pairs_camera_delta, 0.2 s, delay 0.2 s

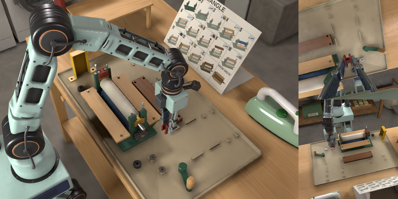R 65 85 1205, -1 66 75, 55 63 -55, 25. Base. Camera 1112, 0 -66 -75

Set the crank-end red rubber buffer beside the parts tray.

position x=+15 y=+61 z=+61 rotation rx=+0.1 ry=+0.5 rz=-0.4 grip=-24 | base forward=+0 left=+0 turn_left=+0.0
